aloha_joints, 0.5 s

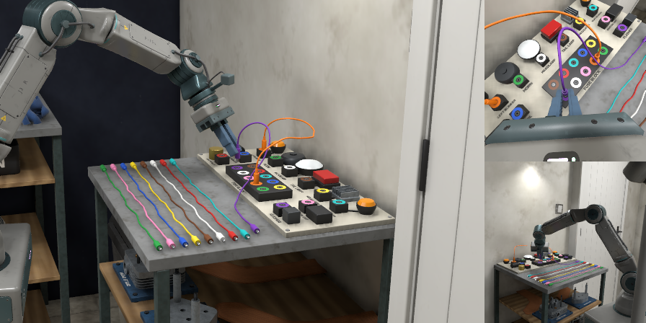R joints -32 29 -3 88 -40 53 86, 643 193 76, 48 -34 -81, -57 -82 0, 10. Torso joints 371. Base. Camera 315 -1588 606, 18 94 -29, 98 -19 2
[-0.553, 0.510, -0.054, 1.544, -0.696, 0.919, 1.507, 0.09, 0.371, 0.000, 0.000, 0.000]

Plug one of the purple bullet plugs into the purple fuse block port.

[-0.552, 0.520, -0.053, 1.548, -0.692, 0.908, 1.513, 0.00, 0.371, 0.000, 0.000, 0.000]
